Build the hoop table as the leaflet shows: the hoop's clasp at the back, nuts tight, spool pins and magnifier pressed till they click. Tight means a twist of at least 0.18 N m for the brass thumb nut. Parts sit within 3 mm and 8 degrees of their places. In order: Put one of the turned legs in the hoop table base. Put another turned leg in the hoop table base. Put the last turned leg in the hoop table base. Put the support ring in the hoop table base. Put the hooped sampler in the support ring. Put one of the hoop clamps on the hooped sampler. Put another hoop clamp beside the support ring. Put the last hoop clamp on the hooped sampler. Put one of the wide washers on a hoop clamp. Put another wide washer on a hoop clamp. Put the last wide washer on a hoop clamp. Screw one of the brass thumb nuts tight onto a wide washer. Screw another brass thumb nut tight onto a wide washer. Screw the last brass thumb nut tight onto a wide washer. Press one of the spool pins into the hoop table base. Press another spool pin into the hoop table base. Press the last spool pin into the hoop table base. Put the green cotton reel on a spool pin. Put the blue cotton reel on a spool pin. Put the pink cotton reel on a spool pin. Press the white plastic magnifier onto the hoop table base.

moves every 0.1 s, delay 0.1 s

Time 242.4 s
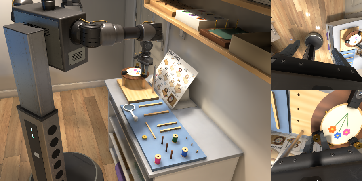C530 R527695646500600500438500579024e534601591 L399610677500600500599500487110e337528677

R501500500500556500500e501502499
R501500500500557500500e501501499
R501500500500558500500e501501499
R500500500500558500500e500499500
R500500500500558500500e500499500
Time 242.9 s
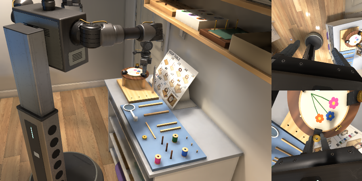C530 R527695646500600500534500594025e534602591 L400610677500600500599500487110e337529677

R499500500500558500500e500501499
R500500501500558500500e500502500
R500500501500558500500e499499502
R501500500500557500500e500500501
R501500500500557500500e500500500
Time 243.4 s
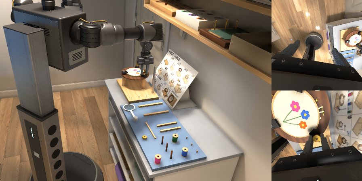C530 R527695646500600500598500519025e534602591 L399610677500600500599500487110e337528677

R501500500500558500500
R501500500500545500500
R500500499500524500500
R500500499500508500500
hold
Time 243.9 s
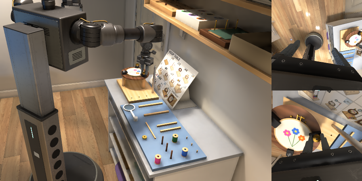C530 R527695646500600500582500442025e534604590 L400610677500600500599500487110e337528677

hold
R500500499500500500511
hold
hold
R500500500
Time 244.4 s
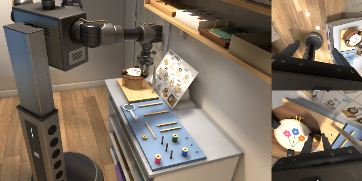C530 R527695646500600500581500441036e534604590 L400610677500600500599500487110e337528677

hold
hold
R498488494500495500500e504482498
R495479486500488500500e509474490
R492483475500479500503e513480482
R489497466500472500500
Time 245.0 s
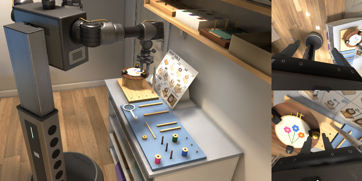C530 R527690644500600501585500448036e536598588 L400610678500600500599500487110e337528677

R489502463500468500500
R489505463499467500500
R491505465499467500500
R493505465499467501500
R495505465500468501500e509497475
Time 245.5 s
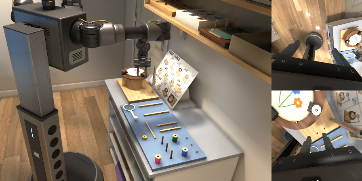C530 R522691625501600500600499501039e542596575 L400610677500600500599500487110e337528677

R496505465500468500500
R498506465500468500500
R499506466500467500500
R500506467500467500500
R501506468499468500500
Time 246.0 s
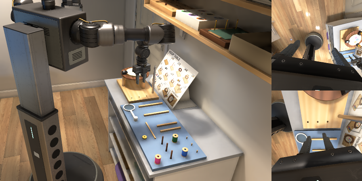C530 R520694607500600501582499557039e547596561 L400610677500600500599500487110e337528677

R501507467499468500500
R501507467500467500500
R501507467500467500500
R501506467500467500500
R501506468500468500500
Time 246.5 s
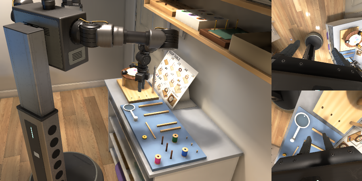C530 R521697590500600500536500593039e549598545 L400610677500600500599500487110e337528677

R501507467500468500500
R502507467500467500500
R501506467500467500500
R501506467500467500500
R501507467499468500500
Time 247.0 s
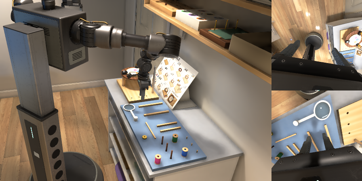C530 R522701573500600501477499597039e549600527 L400610677500600500599500487110e337528677

R502507467500467500500
R501506468500467500500
R501506467500468500500
R501506468500468500500
R501507467500467500500
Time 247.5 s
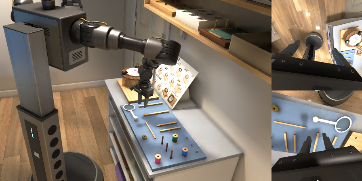C530 R523704556500600500427500568039e544600509 L400610677500600500599500487110e337528677

R501507467500467500500
R501506468500467500500
R501506468500467500500
R502506467500467500500
R502506467500468500500
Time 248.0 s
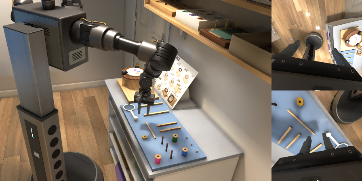C530 R524708538500600500401500515039e537599493 L400610677500600500599500487110e337528677

R501506467500468500500
R501507467500467500500
R501507467500467500500
R501506469501468500500
R501505473500472500500
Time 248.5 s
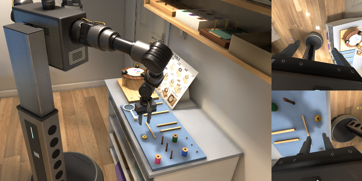C530 R526711521500600499410500457039e529595480 L400610677500600500599500487110e337528677

R501504476500476500500e493492493
R500503482500482500500e498492498
R501502488500487500500
R501501494500493500500
hold
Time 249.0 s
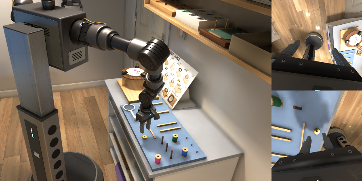C530 R526713510500600500433500426039e526591477 L400610677500600500599500487110e337528677

R499500500
hold
hold
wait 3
R501510500
R501519500501500500500e513509516
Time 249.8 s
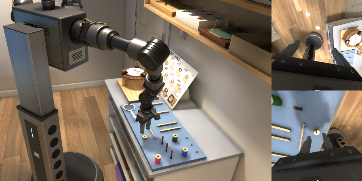C530 R526714509500600499435500424039e526590477 L400610677500600500599500487110e337528677

R500524500e517512520
R500523500e516514519
R500519500e511513515
R500513500e507509510
R500506500
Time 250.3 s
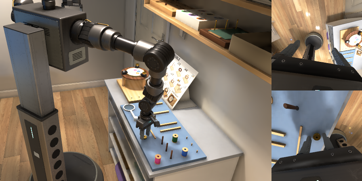C530 R527725509500600500435500424039e533596485 L400610677500600500599500487110e337528677

hold
hold
hold
R500500500500500500461
hold
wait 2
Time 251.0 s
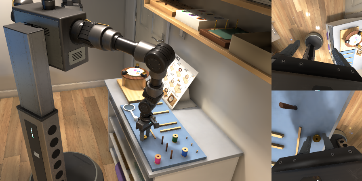C530 R527726509500600500435500424034e534598487 L400610677500600500599500487110e337528677

hold
hold
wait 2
R499485502
R499471507500499500500
R496467520500496500500
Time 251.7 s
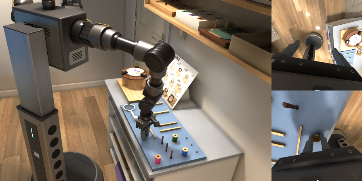C530 R526722510500600500435500424025e533596485 L400610677500600500599500487110e337528677

R493472535500492500500
R491479547499490500500
R491485553499489500500
R491489554500489500500
R491489554500489500500
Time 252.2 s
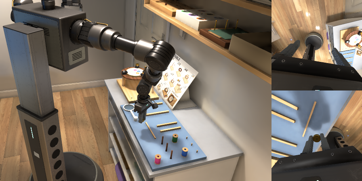C530 R522710531500600500447500415025e534595487 L400610677500600500599500487110e337528677

R490489554500489500500
R490488554500489500500
R490488554500489500500
R491488554499489500500
R491489554499489500500
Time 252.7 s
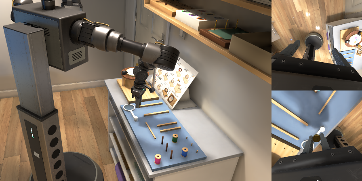C530 R516704559500600501465501406025e544606509 L400610677500600500599500487110e337528677

R490489554500489500500e511508563
R490488555500489500500e509497566
R490488554500489500500e505485569
R489488554500489500500e501479568
R489489554500489500500e497481562
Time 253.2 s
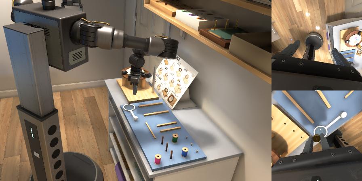C530 R511698587500600500485500401025e548608543 L400610677500600500599500487110e337528677

R489489554500489500500e491481561
R488490553500489500500e488484556
R487491553500489500500e485488552
R485492552500489500500
R485492553501489500500
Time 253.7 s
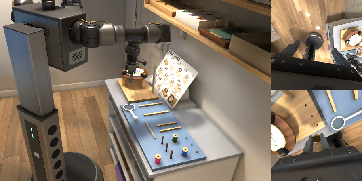C530 R504693615500600499505499400025e543599574 L400610677500600500599500487110e337528677

R484494553501489500500
R483494553501489500500
R483495550500489500500e471486545
R484496545500490500500e471485540
R487496538501492500500
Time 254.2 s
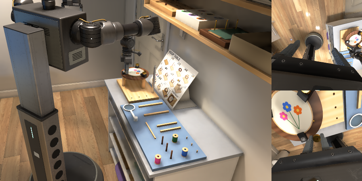C530 R495690642500600499525499403025e529595597 L400610677500600500599500487110e337528677

R490497528501494500500
R493498519501496500500
R497500509
R499500502500499500500
hold
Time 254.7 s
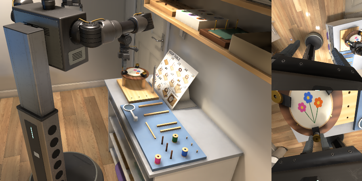C530 R490690653500600500533500406025e520593608 L400610677500600500599500487110e337528677

hold
hold
R500500500
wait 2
R500503500
R501507500
R501508500
R500506500
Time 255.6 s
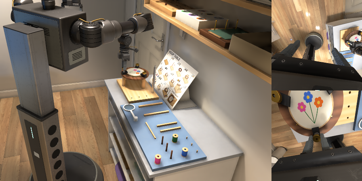C530 R491691653500600500533500406025e520594608 L400610677500600500599500487110e337528677

R500505500
R500505500
R500504500
hold
hold
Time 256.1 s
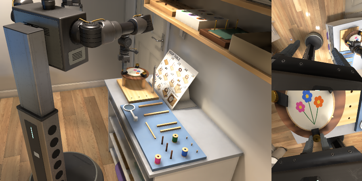C530 R491694653500600500533500406025e520596608 L400610677500600500599500487110e337528677

hold
R500501500500524500500
R500501500500548500500
R500501500500559500500
R500501500500561500500e501508499
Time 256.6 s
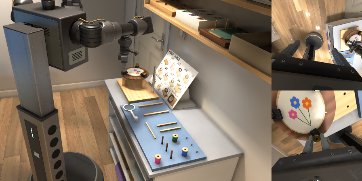C530 R491694653500600500490500401025e520598607 L400610677500600500599500487110e337528677

R500501501500560500500e500502500
R500501501500561499500
R500501501500560500500e499501502
R500501501500560500500e500500500
R500501501500561500500e499499502
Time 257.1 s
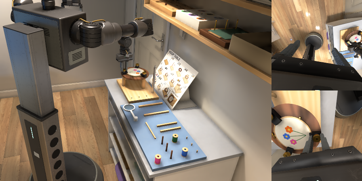C530 R491694653500600500408500462025e521601607 L400610677500600500599500487110e337528677

R500501501500561500500
R501501501500560500500e500499500
R501501501500560500500
R501501501500561500500e500498500
R501501501500561500500
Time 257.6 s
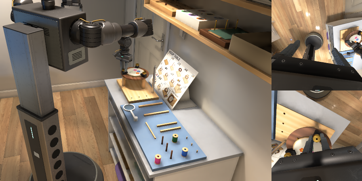C530 R490694653499600500423500564025e521601607 L399610677500600500599500487110e337528677

R501501501500560500500e499499502
R501501501500560500500e500499500
R501501501500560500500e499498502
R501501501500561500500e500501500
R501501500500561500500e500498500
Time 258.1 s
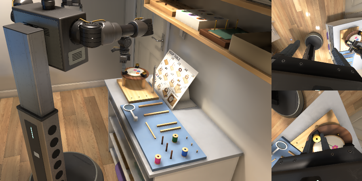C530 R490694653500600500520500598025e521601607 L399610677500600500599500487110e337528677

R501500500500560500500
R501500500500560500500e500502500
R501500500500560500500e499500502
R501500500500560500500e499498502
R501500500500560500500e499499502
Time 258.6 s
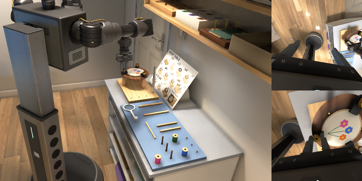C530 R490694654500600500596500527025e521601607 L400610677500600500599500487110e337528677

R501500500500559500500
R501500500500556500500
R500500500500536500500
R500500500500514500500
hold
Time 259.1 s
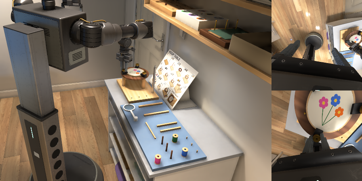C530 R491694653500600500584500445025e521604606 L400610677500600500599500487110e337528677

hold
R500500500500500500510
hold
hold
hold
R500500500500496500500
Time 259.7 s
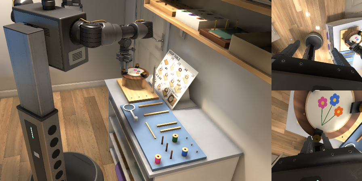C530 R491694654500600500583500444035e521604606 L400610677500600500599500487110e337528677

R500500500500477500500e499492502
R500500499500457500500
R500500499500446500500
R500500500500444500500
R500499500500444500500e497485505
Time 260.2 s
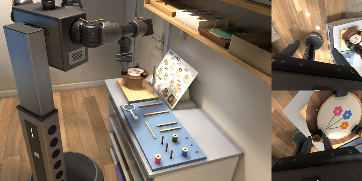C530 R491694653500600500600500503035e521600607 L400610677500600500599500487110e337528677

R499499500500444500500
R499500500500443500500
R500500500500443500500
R500499500500444500500e496487504
R500499500500445500500
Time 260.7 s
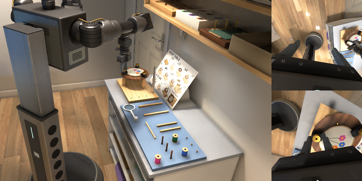C530 R491694654500600500549500587035e519594609 L400610677500600500599500487110e337528677

R500500500500444500500
R500500499500444500500e495486504
R500500500500444500500
R500499500500444500500e496492503
R500499500500445500500e500497500
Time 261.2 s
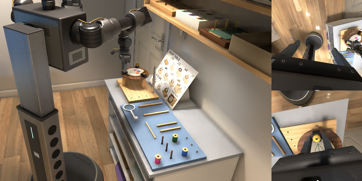C530 R490694653500600500452500588035e516587611 L400610677500600500599500487110e337528677

R500500500500444500500e502501499
R500501500500444500500
R500500500500444500500e500499500
R500500500500444500500e501501499
R500500499500444500500e501500499
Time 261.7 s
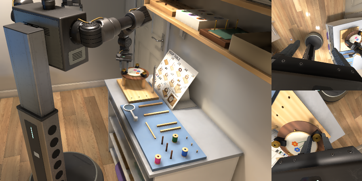C530 R491694653500600500400500505035e515586612 L400610677500600500599500487110e337528677

R500499500500444500500e500499500
R500500500500444500500
R500500500500444500500e500502500
R500500500500444500500
R500500499500444500500e503502498
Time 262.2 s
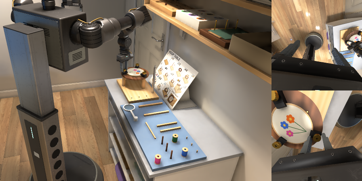C530 R490694653500600500443500418035e515586612 L400610677500600500599500487110e337528677

R500499500500444500500
R500500500500444500500
R500500500500447500500
R500500500500467500500
R500499500500488500500
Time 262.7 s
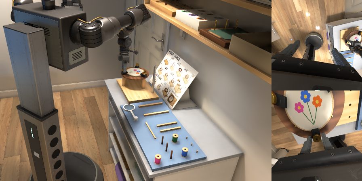C530 R491694653500600500535500406035e514584613 L400610677500600500599500487110e337528677

hold
hold
hold
R500500500500500500465
hold
hold
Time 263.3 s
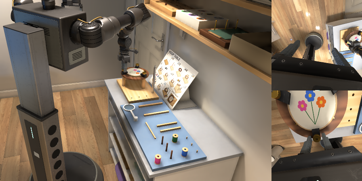C530 R491694653500600500539500408034e513583613 L400610677500600500599500487110e337528677

hold
R500500500500512500500
R500500500500534500500
R500500500500550500500
R500500500500556500500
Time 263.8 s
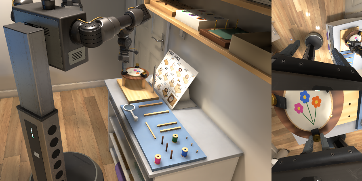C530 R491694653501600500518500402025e514584612 L400610677500600500599500487110e337528677

R500500500500557500500
R500500501500556500500
R500500501500556500500
R500500501500557500500
R500500501500557500500e504511496 Le500500499
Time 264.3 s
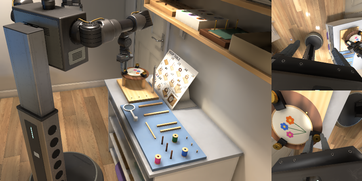C530 R491694653500600499426500433025e518592610 L400610677500600500599500487110e337528677

R500500501500556500500
R500500501500557500500
R500500501501556500500
R501500501501556500500
R501500501500557500500e502509497
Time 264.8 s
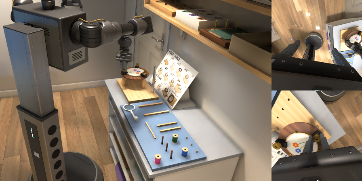C530 R490694653500600500404500529025e520599607 L400610677500600500599500487110e337528677

R501500501500557500500e500501500
R501500501500557500500
R501500501500556500500e500498500
R501500501500557500500
R502500501500557500500e500500501
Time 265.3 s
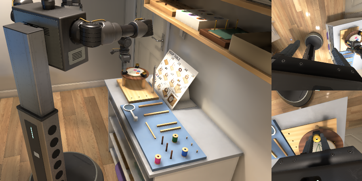C530 R490694653499600500476500597025e521601607 L399610677500600500599500487110e337528677

R502500501500556499500e499497501
R502500500500556499500e499498502
R502500500500557500500e500498501
R501500500500557500500
R501500500500557500500e499500502
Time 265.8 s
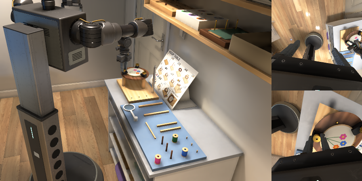C530 R490694653500600500570500571025e521601607 L399610677500600500599500487110e337528677

R501500500500557500500e499498501
R501500500500557500500e499497502
R501500500500545500500
R501500499500522500500
Re500497500
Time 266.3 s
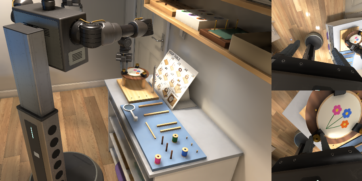C530 R490694654500600500598500482025e521601607 L399610677500600500599500487110e337529677

hold
R500500500500500500500
hold
R500500500500500500510
hold
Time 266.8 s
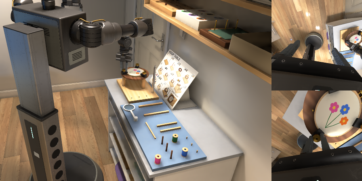C530 R490694654500600500597500476025e521600607 L400610677500600500599500487110e337528677

hold
R500500499
R500500499500496500500
R500500500500477500500
R500500500500456500500
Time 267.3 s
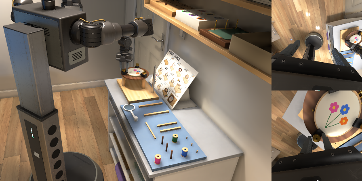C530 R491694653500600500598500478035e521600607 L400610677500600500599500487110e337528677

R500500500500445500500
R500500500500443500500e497487505
R499499500500443500500
R500499500500443500500
R500499500500444500500e495484505
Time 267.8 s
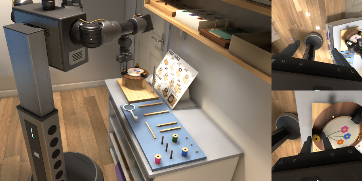C530 R491694653500600500576500565035e519595608 L400610677500600500599500487110e337528677

R500500500500443500500
R500500500500443500500
R500500500500443500500
R500499500500443500500
R500500499500444500500e499494501
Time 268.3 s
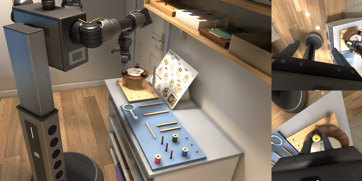C530 R491694654500600500483500599035e516588611 L400610677500600500599500487110e337528677

R500500499500443500500e500499500
R500500500500443500500
R500500500500444500500e500501500
R500499500500444500500
R500500499500443500500e503502498
